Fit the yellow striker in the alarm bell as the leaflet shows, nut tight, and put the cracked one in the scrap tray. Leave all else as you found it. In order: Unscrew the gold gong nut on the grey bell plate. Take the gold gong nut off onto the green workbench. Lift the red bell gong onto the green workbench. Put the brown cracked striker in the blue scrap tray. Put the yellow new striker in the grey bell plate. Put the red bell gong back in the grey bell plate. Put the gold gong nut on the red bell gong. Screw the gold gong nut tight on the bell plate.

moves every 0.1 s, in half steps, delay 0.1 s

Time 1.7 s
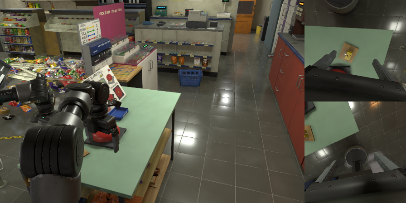C528 R453632410500600500588500452110e451572334 L373667477500600500412500548110e326596434

hold
R500498500 L500498500
R500490500e500492500 L500490500e500492500
R500482500e500480500 L500482500e500482500
R500472500e500470500 L501472498e500470500
R501464498e500462500 L501464498e500462500
R501454498e500456500 L500454500e500456500
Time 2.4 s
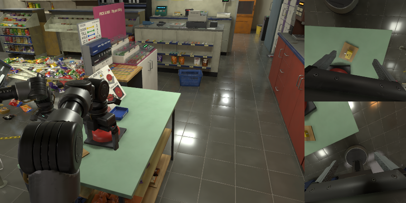C528 R453629410500600500588500452110e451569334 L373664477500600500412500548110e326593434

R500446500e498452499 L500446500e501450498
R498442499e496452500 L500442500e504448497
R498444499e496452500 L500444500e505448496
R500450500e500454500 L500450500e501452498
R502454501e500454500 L500454500e500454500
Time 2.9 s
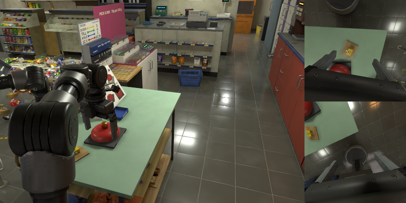C528 R453615410500600500588500452110e450556333 L373650477500600500412500548110e327578433

R500454500e500454500 L500454500e500454500
R500456500e500454500 L500456500e499456502
R500454500e502454501 L501454498e500454500
R501452498e500454500 L498452499e500452500
R501454498e500454500 L500452500e500454500
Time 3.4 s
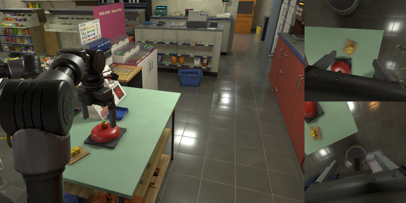C528 R453604410500600500588500452110e451545334 L373639477500600500412500548110e327567433

R500456500e500454500 L500456500e499456502
R500454500e500454500 L500454500e500454500
R500456500e500454500 L500456500e500454500
R500454500e500454500 L500452500e500454500
R500456500e500454500 L501454498e499454502
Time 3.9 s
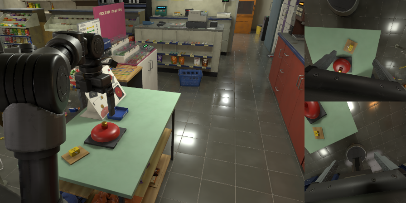C528 R453593410500600500588500452110e450536333 L373629477500600500412500548110e327558433

R500452500e500454500 L500452500e500454500
R501456498e502454501 L500458500e499456502
R500452500e500454500 L500454500e500454500
R500454500e500454500 L500454500e500454500
R500454500e500454500 L500454500e500454500
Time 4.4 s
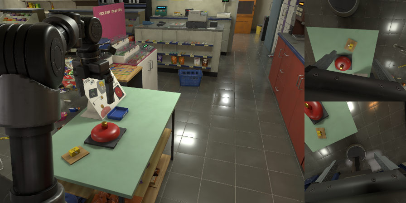C528 R453581410500600500588500452110e450522334 L373616477500600500412500548110e327545434

R499456497e500454500 L498454499e500454500
R500456500e500454500 L501454498e498454499
R500456500e500454500 L501454498e500454500
R500452500e500454500 L500454500e500454500
R501454498e502454501 L500456500e499454502
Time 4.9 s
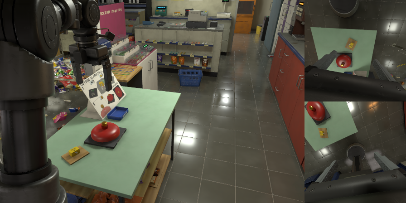C528 R453571410500600500588500452110e451513333 L373606477500600500412500548110e327536434

R500460500e504454500 L500462500e496458503
R500470500e504458500 L500470500e495464504
R500480500e503472499 L500480500e496474503
Re503488499 L500490500e499488502
hold
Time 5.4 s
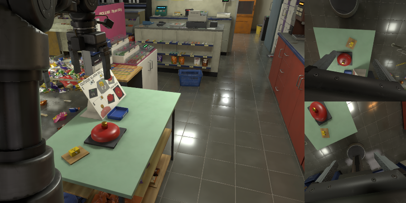C528 R453563410500600500588500452110e451503334 L373598477500600500412500548110e326526434

hold
hold
hold
B501500497
B502500491
B503500483
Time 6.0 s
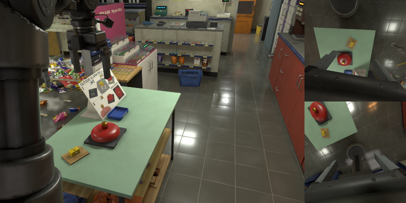C528 R453562410500600500587500451110e451502334 L374597477500600500413500549110e326526434

B505500474
R505500498 L505498498 B507500466
B509500458
L504500500 B510500452
L503500499 B511499445
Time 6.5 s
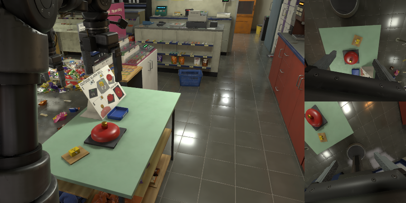C528 R465562404500600500581500442110e454502329 L393597480500600500419500558110e339526442

L503500499 B512499439
B514499433
R502498496 B515499428
B516499423
B517499420
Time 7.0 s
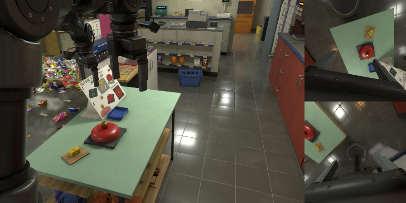C528 R488562386500600500563500423110e458502315 L439597478500600500437500577110e379526455

L501498498 B517499417
B517499415
R499500497 B518498413
L499498497 B519498411
B519498411
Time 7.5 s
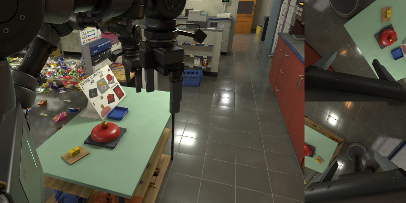C528 R506562361500600500540500408110e459502303 L484597463500600500460500592110e416526458

B518498413
B518498413
B517498416
B517498418
B516498423
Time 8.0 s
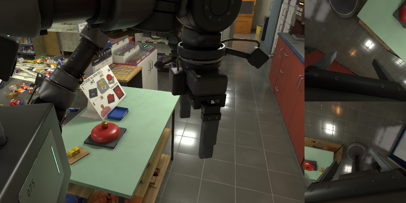C528 R519562324500600500507500400110e454502284 L532597428500600500493500600110e471526444

B515499427
B514499432
B513499436
B512499442
B511499448
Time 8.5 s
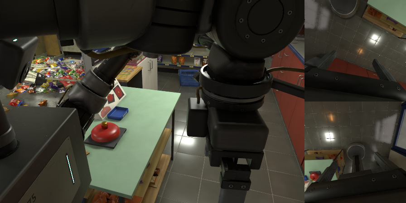C528 R520562297500600500483500401110e448502274 L558597395500600500517500599110e502526425

B509499456
L498500504 B507499464
R500500504 B506499472
B504499478
B502499487
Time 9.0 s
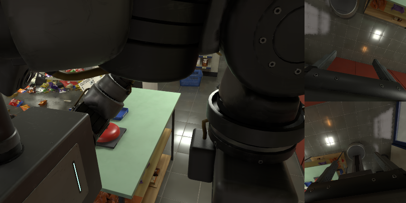C528 R519562284500600500471500404110e444502269 L567597376500600500529500596110e516526413

R499498502 L498500504 B501499495
B503499502
B507499508
B512500515
B516500523
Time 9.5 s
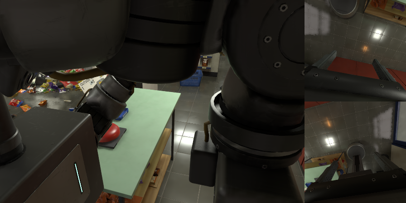C528 R521562284500600500472500404110e446502269 L569597376500600500528500596110e518526413

R507502499 B521500531
B526500536
L501500503 B530501543
B534501550
R501502503 L501500503 B539502556
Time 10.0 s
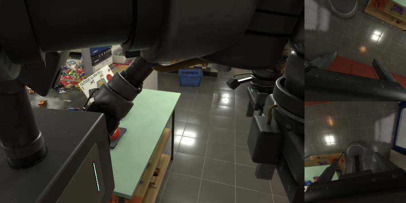C528 R537562291500600500482500402110e462502269 L576597388500600500518500598110e520526419

R503500504 B543503561
R505502503 B546503565
L501502503 B550504568
B554504572
B556505576
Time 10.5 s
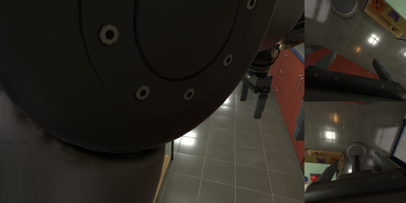C528 R567562314500600500503500400110e496503275 L583597417500600500497500600110e523526434

B559505577
L500500504 B562506580
B565506582
B566506584
B568506585
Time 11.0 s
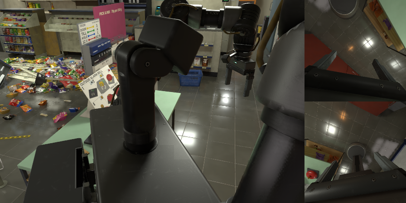C528 R597562351500600500531500405110e540502294 L584597455500600500469500595110e521526454

B568506586
R496498503 B570507588
B571507589
B571507587
B571507588
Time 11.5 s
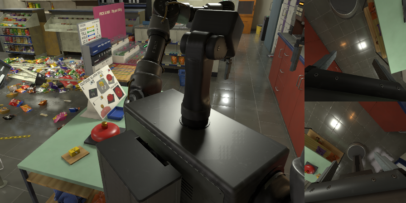C528 R618562403500600500560500420110e581503330 L573597497500600500440500580110e513526476

B570507588
R497500501 B569507587
L496500500 B569506585
B568506584
B566506583
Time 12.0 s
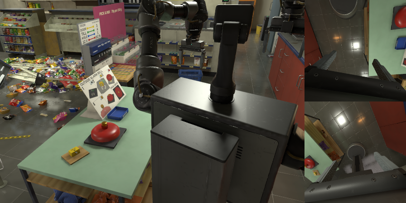C528 R622562458500600500582500442110e610503377 L549597533500600500418500558110e499526494

B564506581
B562505575
B559505572
B556505569
L499498497 B553504564
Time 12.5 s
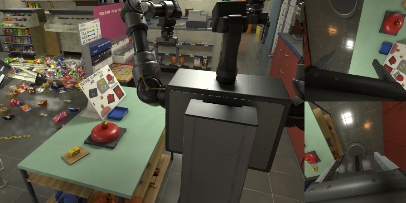C528 R609562507500600500595500469110e621503427 L518597558500600500405500531110e481526506

B550503559
B546503555
R502498496 B543503551
B539502544
R500498496 B534502538
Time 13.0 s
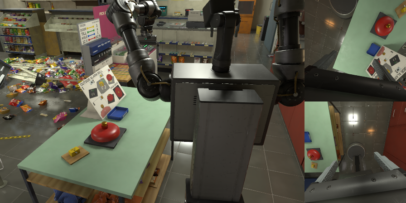C528 R589562543500600500600500492110e619503472 L489597570500600500400500508110e463526512

L502498496 B530501534
L504498497 B526501528
B522501522
B516501517
R504500497 L503498499 B511500511
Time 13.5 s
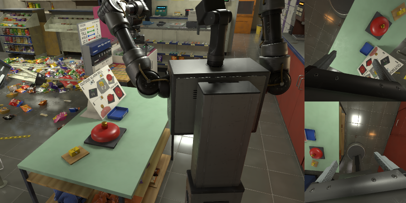C528 R577562558500600500600500503110e615502491 L474597575500600500400500497110e456526514

B507500508
hold
hold
hold
hold
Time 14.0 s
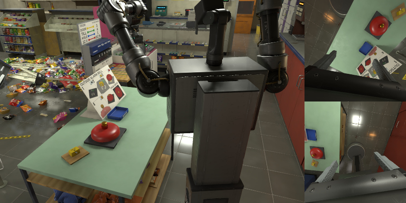C528 R577562559500600500600500504110e614502493 L473597575500600500400500496110e455526515

hold
hold
hold
hold
L496506495500510500460
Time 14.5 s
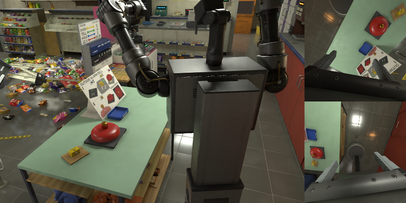C528 R576562559500600500600500504110e614502493 L473597575500600500400500496110e455526514

L491516491500522500460
L482532483500540500460
L474542477500556500460
L464554469500578500460
L461560467500592500470
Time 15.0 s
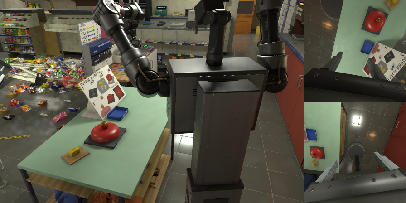C528 R576562559500600500600500504110e614502493 L469604571500600500403500526069e450528512

L462562465500600500500
L464560466500604500500e442540484
L464558469500604500500e441544486
L464558469500604500500
L466554470500604500500e453542486
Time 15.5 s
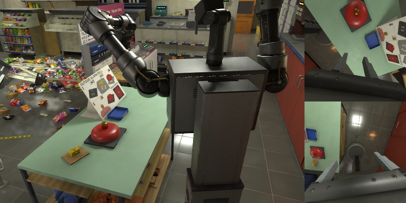C528 R576562559500600500600500504110e614502493 L460619563500600500457500590046e436536508

L468552471500604500500
L470552472500604500500
L470552472500604500500e461540483
L470552472500604500500e461544483
L468552471500604500500
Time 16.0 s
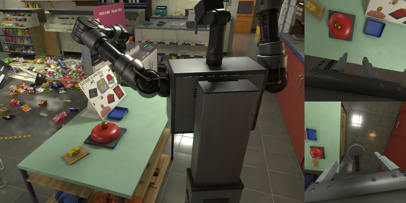C528 R576562559500600500600500504110e614502493 L452632556500600500542500591046e426545504

L468552471500606500500e462548482
L468550471500606500500e463548480
L468552471500604500500
L470552472502604501500e468546476
L470552472502604501500e468552476
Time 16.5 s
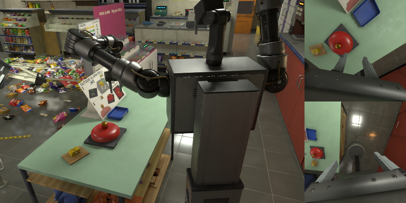C528 R576562559500600500600500504110e614502493 L444645550500600500597500525046e417556499

L468552471500604500500e472546476
L466554470500604500500e473550474
L466556470500604500500e474552472
L466556470500602500500e473554467
L464560466500604500500e475556466
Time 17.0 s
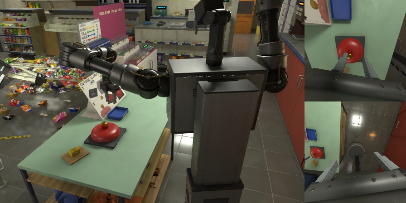C528 R576562559500600500600500504110e614502493 L436658542500600500581500441046e410569493

L464560466500604500500e475556461
L462562465500602500500e478558461
L464558469500590500500e484554466
L470552472500574500500e486546467
L478538479502554501500
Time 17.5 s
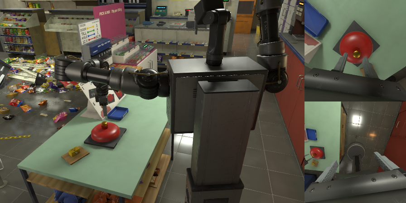C528 R576562559500600500600500504110e614502493 L427673535500600500512500401046e404582484

L484524487502534501500
L492512493500518500500
hold
hold
hold
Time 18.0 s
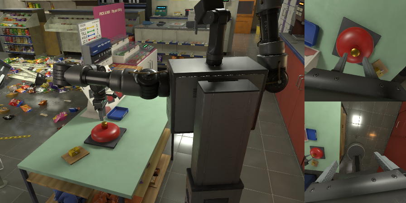C528 R576562559500600500600500504110e614502493 L424677532500600500490500400046e403587480

hold
L502508501
L502518501
L502536501
L502548501e500522512
L503548499e501526510
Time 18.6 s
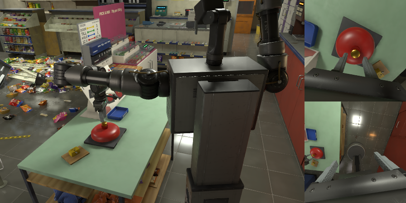C528 R576562559500600500600500504110e614502493 L425681532500600500490500400046e403587482

L500538500
L500524500
L500514500502500501476
L500506500
hold
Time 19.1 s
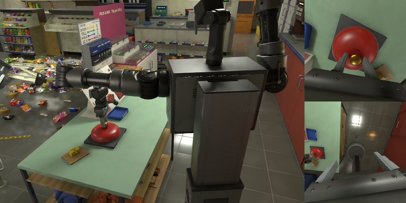C528 R576562559500600500600500504110e614502493 L425690532500600500490500400040e404591484

L501502498
L502502501
hold
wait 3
L502502501500474500500
L502502501500446500500
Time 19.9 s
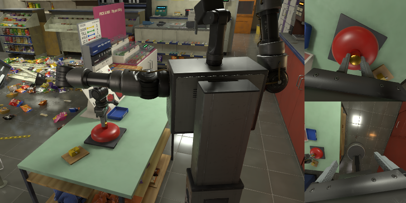C528 R576562559500600500600500504110e614502493 L425690532500600500491500400031e404591484

L502502501500410500500
L502502501500384500500
L502502501500370500500
L502502501500366500500
L502502501500366500500
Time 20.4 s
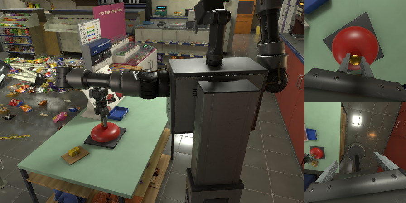C528 R576562559500600500600500504110e614502493 L425690532500600500561500421031e403592483

L500500500502366501500
L500500500502366501500
L500500500502368501500e498500499
L502500501502366501500
L502500501502368501500
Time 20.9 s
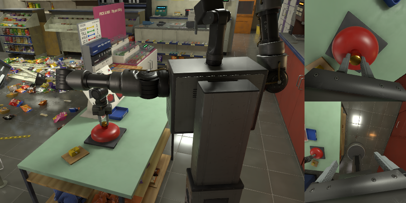C528 R576562559500600500600500504110e614502493 L425690532500600500598500521031e403594483

L502500501500368500500
Re500502500 L502500501500368500500e499498502
L502500501500368500500
L502500501500368500500
L502500501500368500500
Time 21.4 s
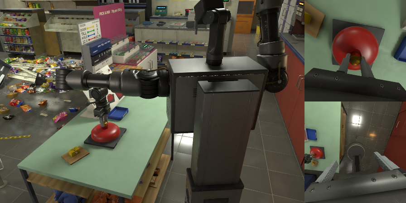C528 R576562559500600500600500504110e614502493 L425690532500600500524500597031e403594482

L502500501500366500500
L502500501500366500500
L502500501500368500500e500500504
L502500501500368500500
L502500501500368500500
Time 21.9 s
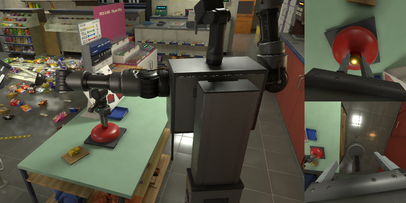C528 R576562559500600500600500504110e614502493 L425689532500600500423500564031e403595482

L502498501500368500500
L502498501500372500500
Re500502500 L502498501500392500500e501496503
L502498501500418500500
L502498501500454500500
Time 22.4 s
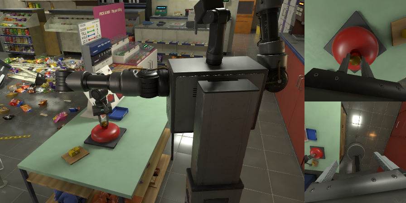C528 R576562559500600500600500504110e614502493 L425689532500600500407500464031e403595482

hold
hold
hold
L500498500500504500510
L500500500500512500500
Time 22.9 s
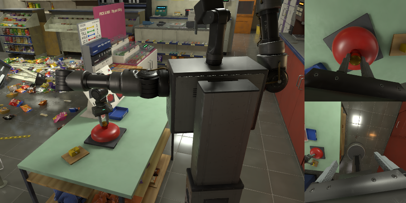C528 R576562559500600500600500504110e614502493 L425689532500600500416500446031e403595482

L500500500500528500500
L500500500500548500500
L500500500500582500500
L500502500500612500500
L500500500500628500500
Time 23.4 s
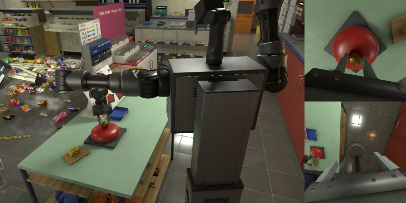C528 R576562559500600500600500504110e614502493 L425689532500600500401500485041e403595482

L500500500499632502500e500496504
L500500500499632502500
L500500500500632500500
L501500498500632500500
L501500498500632500500e499496502
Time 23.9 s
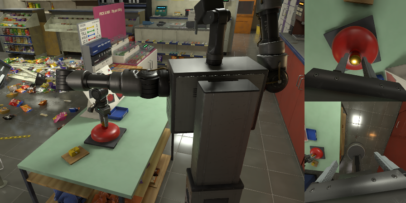C528 R576562559500600500600500504110e614502493 L425690532500600500452500588041e403595482

L500500500500632500500
L500498500500632500500
L500498500500632500500
L500500500500632500500e498496504
L500500500500632500500
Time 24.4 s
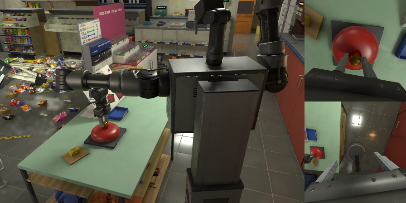C528 R576562559500600500600500504110e614502493 L425690532500600500549500587041e403594482

L500500500500632500500
L501498498500632500500
L501500498500634500500e499496502
L500500500500632500500
L500500500500632500500
